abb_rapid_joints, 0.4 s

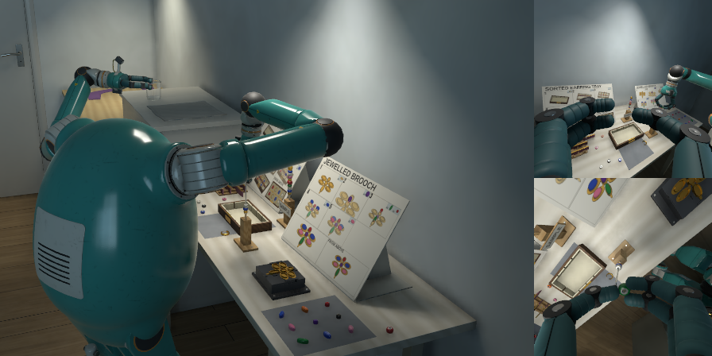R joints 93 50 -67 110 -82 89 62, 399 -65 223, 0 9 -100, -95 -31 -3, 6, tips 0 -13 129, 12 11 130, -12 9 131. L joints 34 61 29 80 -56 88 -131, 471 410 436, 47 -88 -8, -88 -47 11, 21, tips 0 20 129, 12 -18 130, -12 -18 130. Torso joints 484. Base. Camera -928 -1116 846, 76 56 -34, 60 -80 2
T_ROB_R: MoveAbsJ [93.3,50.3,-66.5,110.1,-81.9,89.0,62.0], vmax, fine, tool0;
T_ROB_R: g_MoveTo 5.9;
T_ROB_R: Set_thumb [0.0,-12.9,129.3];
T_ROB_R: Set_index [11.5,11.5,130.2];
T_ROB_R: Set_middle [-11.5,8.6,130.7];
T_ROB_L: MoveAbsJ [34.4,60.8,29.5,79.6,-56.3,87.8,-130.8], vmax, fine, tool0;
T_ROB_L: g_MoveTo 20.7;
T_ROB_L: Set_thumb [0.0,19.7,129.3];
T_ROB_L: Set_index [11.5,-18.1,130.4];
T_ROB_L: Set_middle [-11.5,-18.1,130.4];
Set_torso [484.0];
Set_base [0.0,0.0,0.0];

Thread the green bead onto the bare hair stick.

T_ROB_R: MoveAbsJ [94.2,47.3,-67.1,106.6,-81.5,89.9,61.7], vmax, fine, tool0;
T_ROB_R: g_MoveTo 3.9;
T_ROB_R: Set_thumb [0.0,-11.6,128.4];
T_ROB_R: Set_index [11.5,10.6,129.8];
T_ROB_R: Set_middle [-11.5,8.0,130.1];
T_ROB_L: g_MoveTo 20.6;
T_ROB_L: Set_thumb [0.0,19.9,129.4];
T_ROB_L: Set_index [11.5,-18.3,130.6];
T_ROB_L: Set_middle [-11.5,-18.3,130.6];
Set_base [-0.2,0.0,0.0];
